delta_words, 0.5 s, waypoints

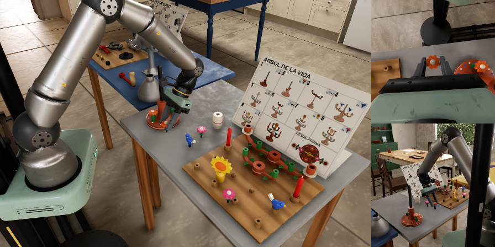R -75 616 814, -43 85 -30, -58 0 82, 35. Base. Camera 1514, 0 60 80, 100 1 0

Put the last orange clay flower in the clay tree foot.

R right 70 up 30 away 90 ccw 13 close 4 B500500499
